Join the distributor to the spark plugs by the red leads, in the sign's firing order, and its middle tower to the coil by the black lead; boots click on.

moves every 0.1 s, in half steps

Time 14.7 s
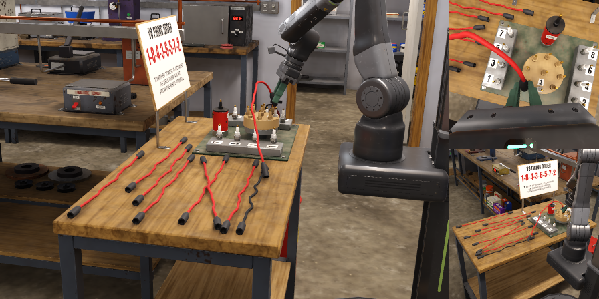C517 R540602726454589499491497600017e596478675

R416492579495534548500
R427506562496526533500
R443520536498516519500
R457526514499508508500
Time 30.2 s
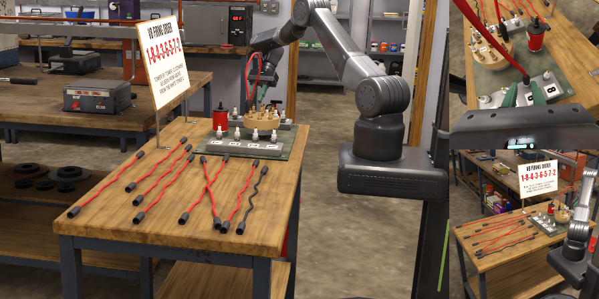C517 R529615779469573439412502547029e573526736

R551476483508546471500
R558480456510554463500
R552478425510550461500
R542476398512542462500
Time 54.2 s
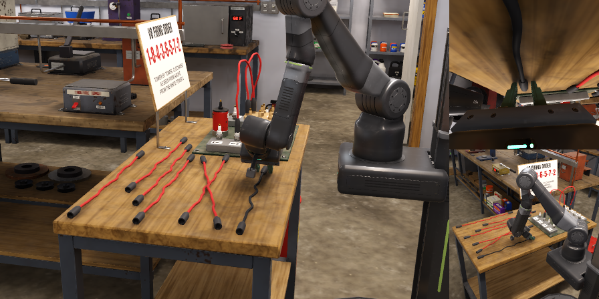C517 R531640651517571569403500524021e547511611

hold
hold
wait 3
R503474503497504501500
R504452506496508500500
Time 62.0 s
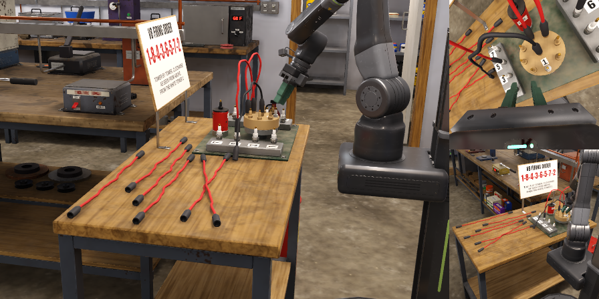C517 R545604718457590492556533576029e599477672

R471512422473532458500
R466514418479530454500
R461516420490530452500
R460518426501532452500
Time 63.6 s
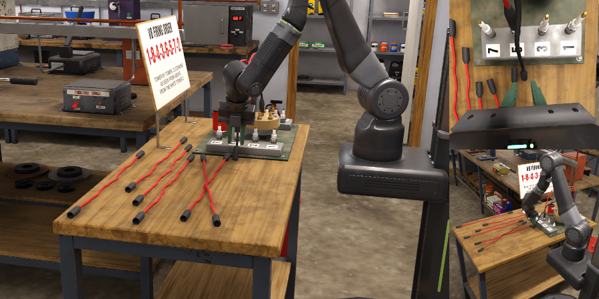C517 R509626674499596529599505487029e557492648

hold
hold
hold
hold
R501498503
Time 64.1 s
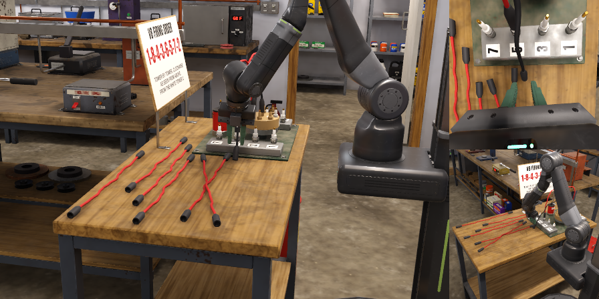C517 R509626674499596529599505487029e557492648

R503498503
hold
hold
hold
R500522509
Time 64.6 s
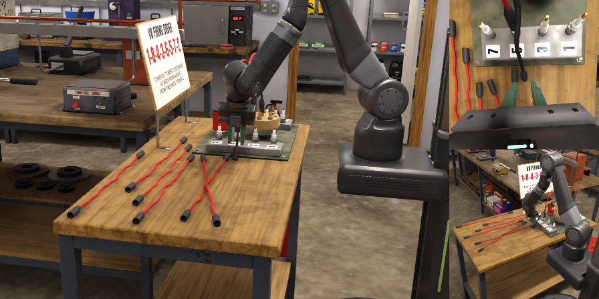C517 R510626675499596529599505487029e557491648

R502546516
R501554518
R503548514
R503528508
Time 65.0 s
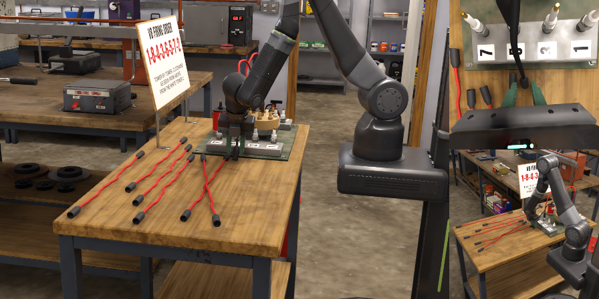C517 R509636678499596529599505487029e548498650

hold
hold
hold
R502500501500500500472
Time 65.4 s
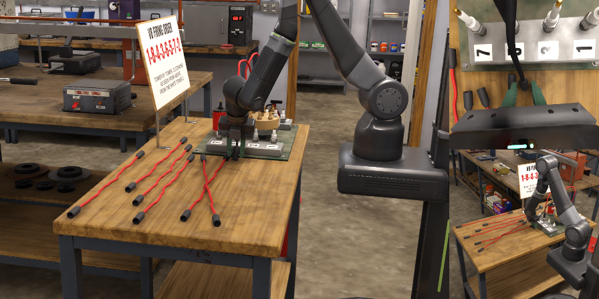C517 R510637678499596529599505487029e547498650

hold
hold
hold
hold
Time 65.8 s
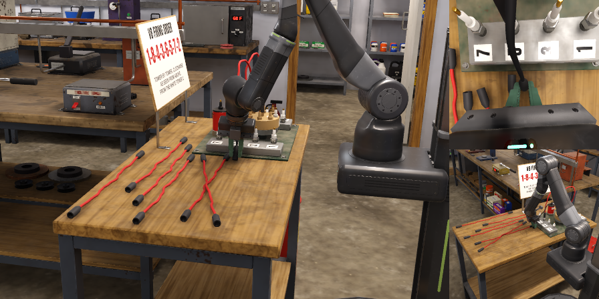C517 R510638678499596529599505487017e547499650

hold
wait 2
R501470503502500501500
R499438506
R499410517503498499500
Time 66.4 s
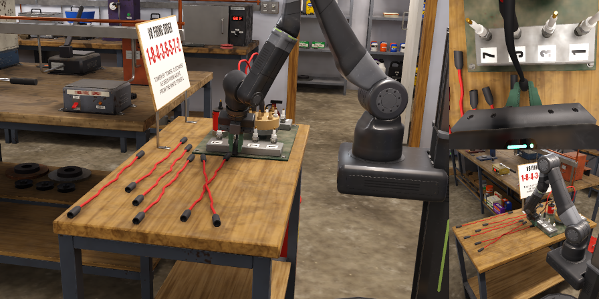C517 R509631679499596529599505487017e552495650

R500394530505498498500
R504386541506498496500
R509384545507498494500
R509386550508500492500
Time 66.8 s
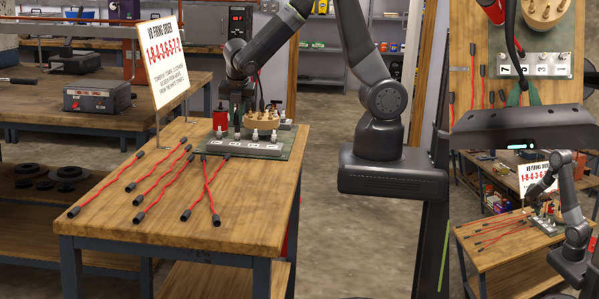C517 R510607687500594533599503489017e570484654

R506386553508500492500
R496388555509502493500
R483392558511506496500
R460404561514510497500
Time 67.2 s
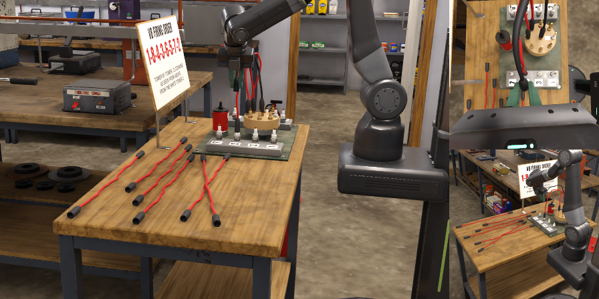C517 R509582699505592538599500487017e581480656

R441420566520514500500
R431448573524516500500
R433478580526516500500
R449514587527512499500
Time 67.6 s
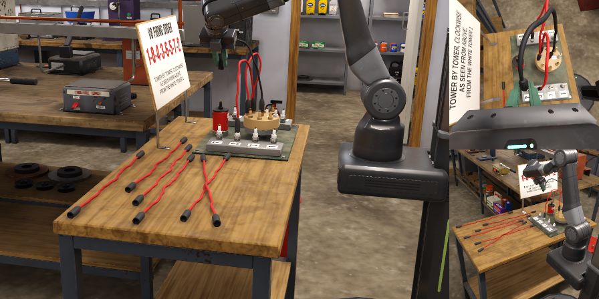C517 R497570712510586549597502477017e569485660

R472544590527508499500
R494568589526502496500
R509582585523498492500
R521592577517496492500
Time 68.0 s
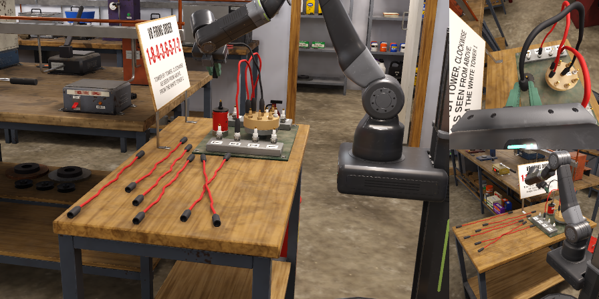C517 R492581732515576564596503473017e556493667

R527592564511494494500
R524576545506494496500
R516556529
R508530512500498500500
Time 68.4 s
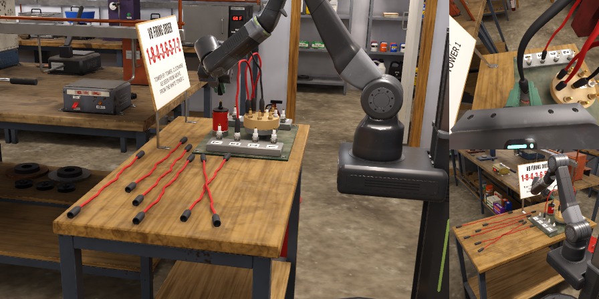C517 R496600745517570569597501476017e549499675

R504510502
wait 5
R501498498
hold
hold
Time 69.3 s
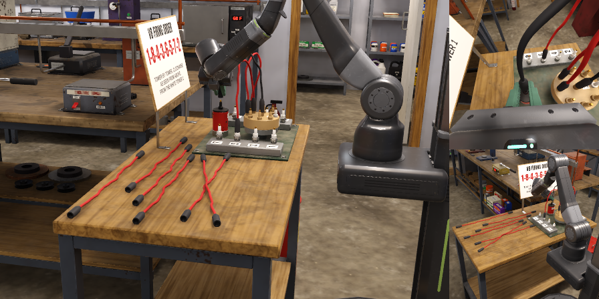C517 R496601745516570570597501477017e549500675

hold
hold
R503512499
R503526499501500498500
R502532501
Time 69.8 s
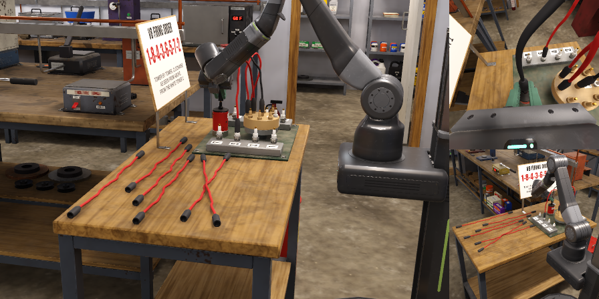C517 R497605745517570570597500477017e547501676

R502532501
R503530499
R503532499
R503524499
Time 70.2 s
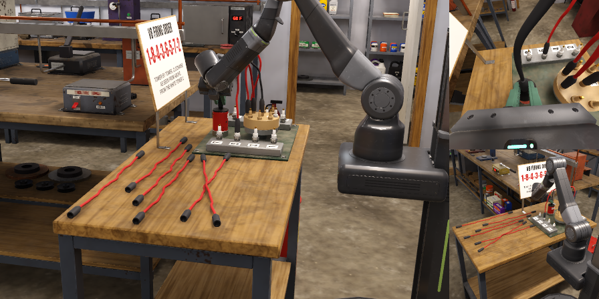C517 R497609745517568571597500477017e544504677

hold
hold
R503506499
R503496499
R503494499
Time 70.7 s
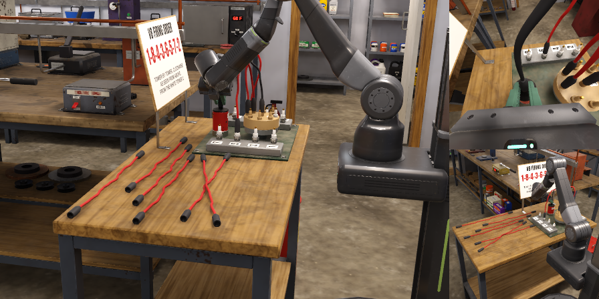C517 R497609745517569570597500477017e544504677

hold
R503494499
hold
R503494499500500500512
hold
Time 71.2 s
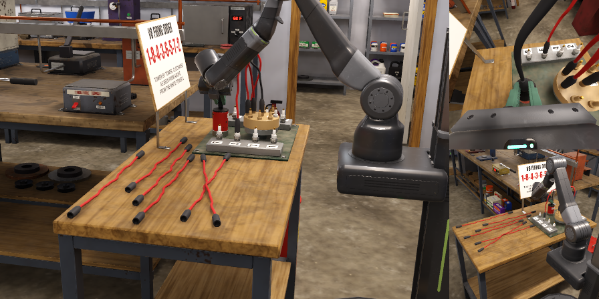C517 R497609745517570569597500477020e545504677

hold
hold
hold
hold
hold
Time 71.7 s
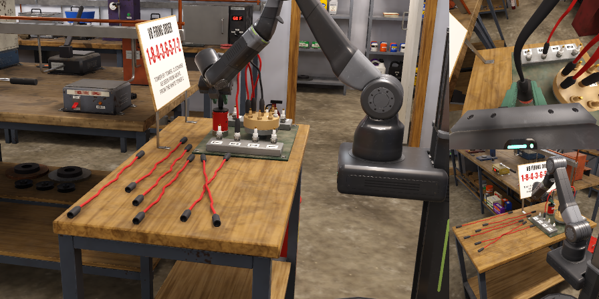C517 R497609745517570570597500477029e545503677

R494484480499496497500
R482472462500492491500
R468478453497482477500
R458498456494470463500
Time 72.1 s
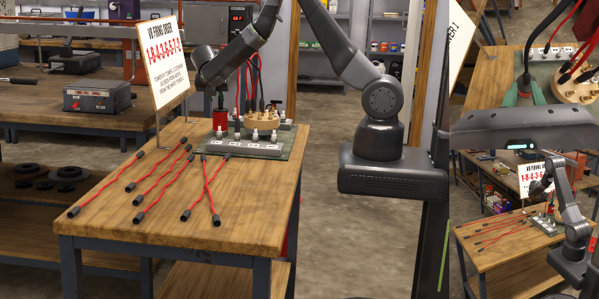C517 R493605739518569570598491484029e544503672

R451516457491460450500
R447526457488454442500
R451532457485454439500
R458536456485454439500
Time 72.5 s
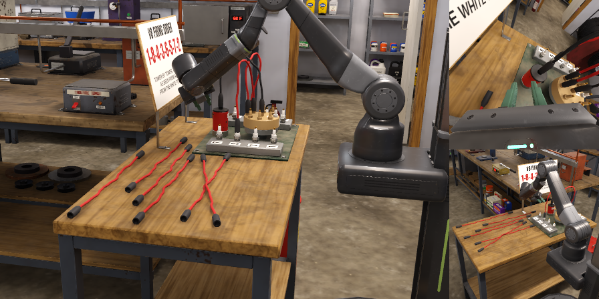C517 R481610729523567571586451518029e534512667

R463536454482452442500
R469534452477452442500
R480530450475452443500
R488528447471452446500
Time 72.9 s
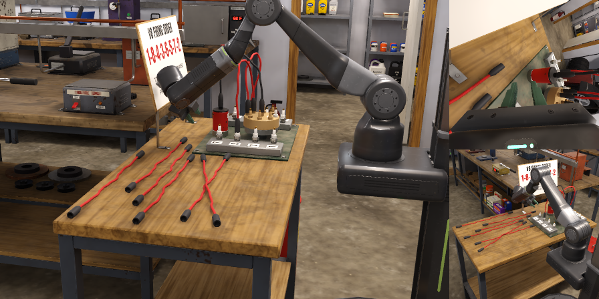C517 R474618719527567569544427553029e527521661

R497520446466452448500
R509514445462450451500
R517504442462446457500
R524496440462444462500
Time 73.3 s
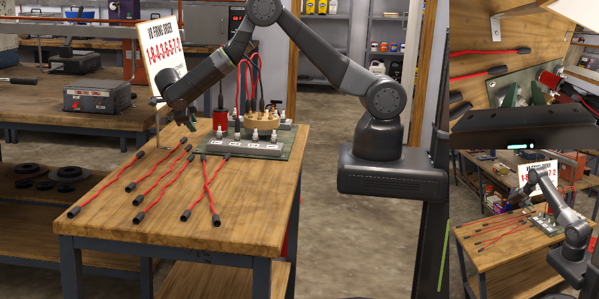C517 R475621706528574561492438578029e528519656

R528490440468440464500
R528490440474436465500
R525492441485432465500
R520494443493430466500
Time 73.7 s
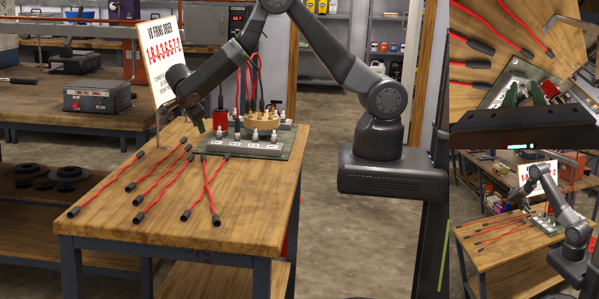C517 R481620693520579558441462571029e534511649

R515496445497430466500
R512498448502430466500
R509504449507430468500
R509510449509432469500
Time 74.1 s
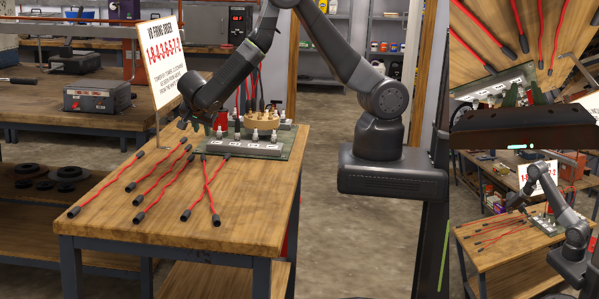C517 R483620681506574567406482528029e539507641

R506518457509442474500
R503526468508454477500
R504538486505470485500
R504542500501484492500
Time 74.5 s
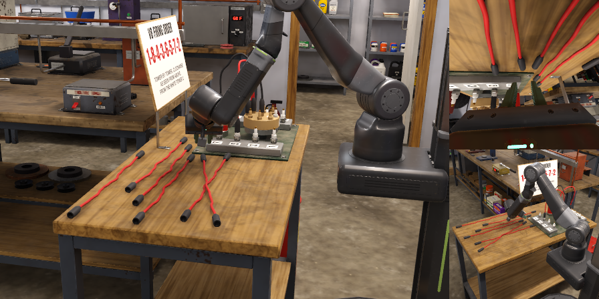C517 R484624674494570571400498494029e538509635

R503526503
hold
R502498501
hold
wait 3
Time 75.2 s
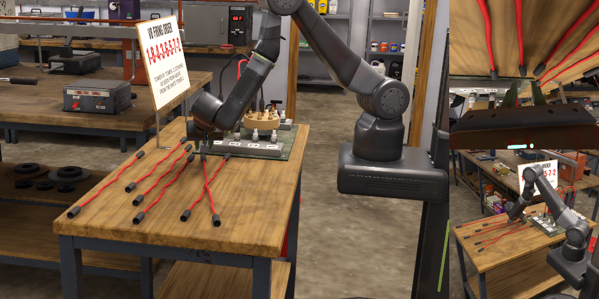C517 R484629675493570571401500490029e536511635

R501498503
hold
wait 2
R503520512
R504540521
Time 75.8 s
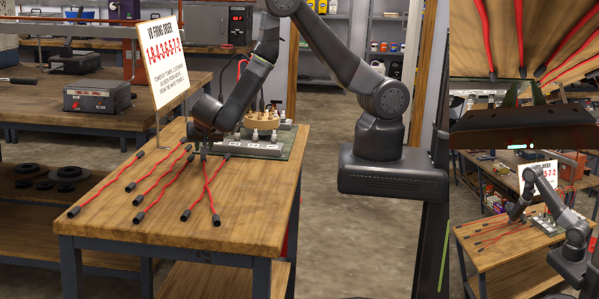C517 R484632676493570571401500490029e535512636

R503548519
R501542507497500501500
R502526501
hold
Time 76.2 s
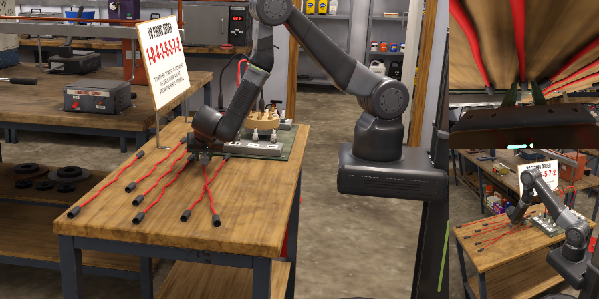C517 R484640678493570571400500490029e530518637

hold
hold
R502498501500500500472
hold
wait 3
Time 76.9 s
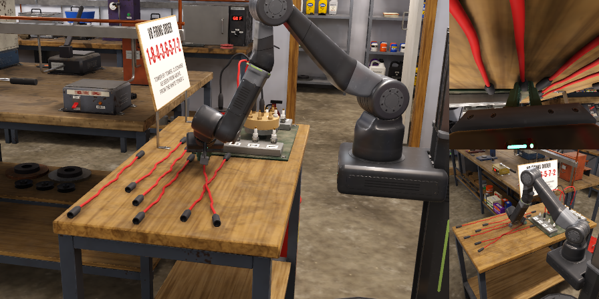C517 R484640678493570571401500490017e530518637

hold
hold
hold
R506474502497502501500
R512450503495506502500
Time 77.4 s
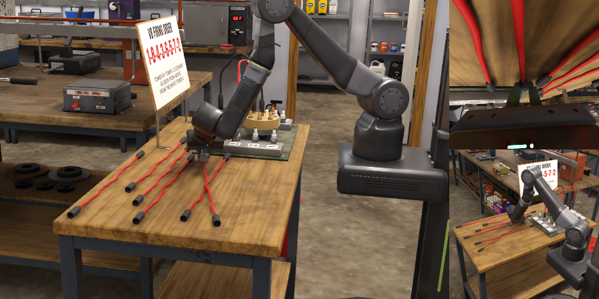C517 R484636678493571570400499491017e531516637

R527444503487514505500
R541454505477524508500
R557462505464538513500
R570468504455548518500
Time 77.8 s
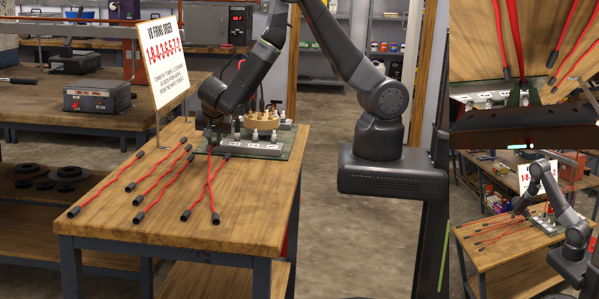C517 R494627679501584554401492514017e542504642

R572472499451552522500
R571474496450554524500
R570470495452556525500
R571468498454556526500
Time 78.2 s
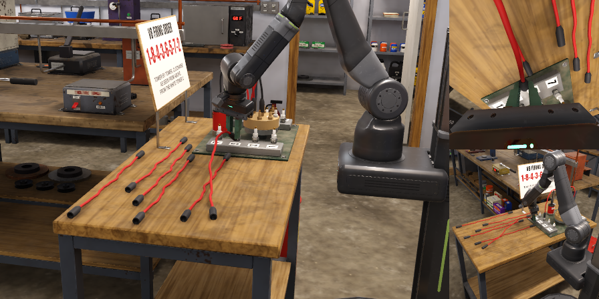C517 R509621678498598520418487556017e559490651

R574464506456558527500
R574462515457556529500
R570462530464550532500
R562462549474546535500
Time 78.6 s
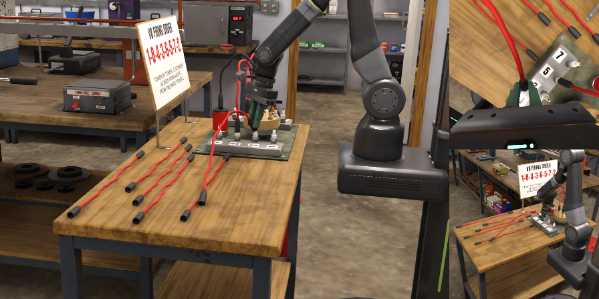C517 R525613683477597495450493586017e581480660

R549464569484544537500
R536466588490546539500
R519468598492552538500
R504470602492560538500
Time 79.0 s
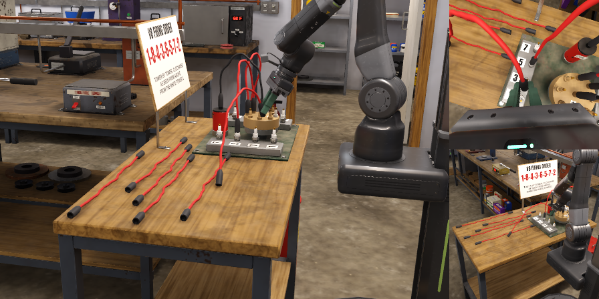C517 R531606700452588499482491598017e596476665

R491474607493564536500
R485476611494564534500
R481486599494554528500
R479496578496540520500
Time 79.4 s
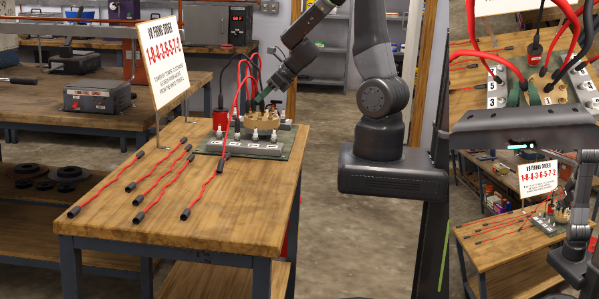C517 R528602725436573523533498594017e596477673

R473510552498522510500
R473520527500510504500
R482514512
hold
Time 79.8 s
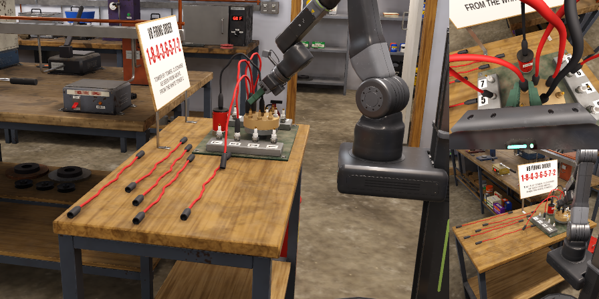C517 R523605731435571528540500592017e590480680

hold
hold
hold
hold
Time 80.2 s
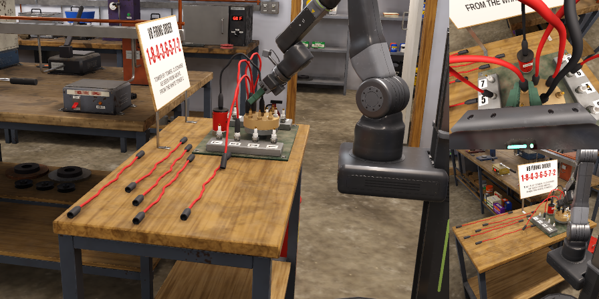C517 R523605731435571528540500592017e590480680

R500500496
hold
hold
hold
hold
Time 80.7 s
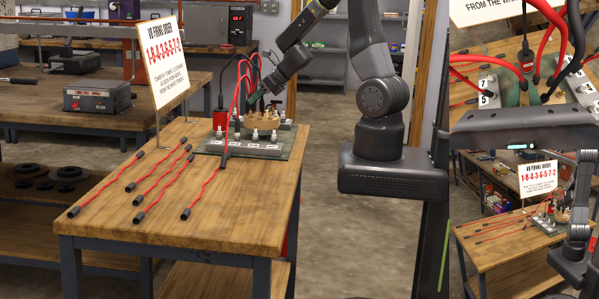C517 R523605731435571528540500592017e590480680

hold
R502512496499500502500
R502526496498500504500
R500530500
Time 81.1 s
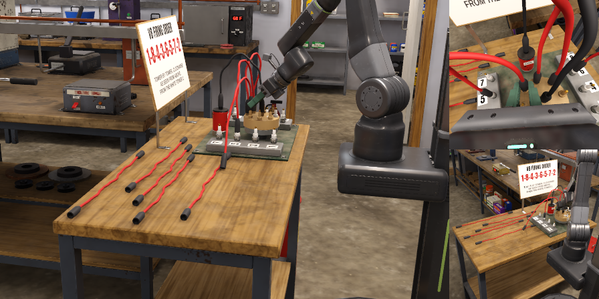C517 R523609731434570528540501592017e589482683

R500530500
R501528498
R501530498
R501524498
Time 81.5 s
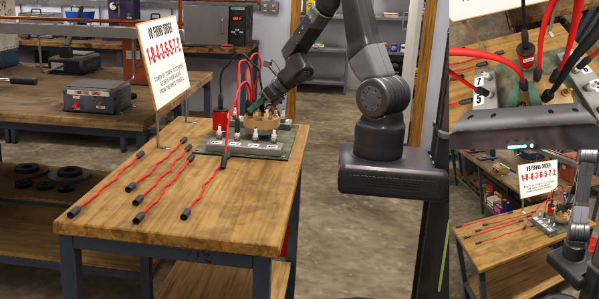C517 R523613731433569528540501592017e586484690

R501516498499500497500
hold
hold
hold
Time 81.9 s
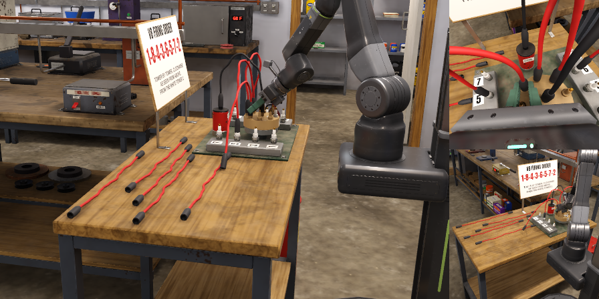C517 R523613731433569528540501592017e586485690

hold
R501504498
R501496498
R501494498
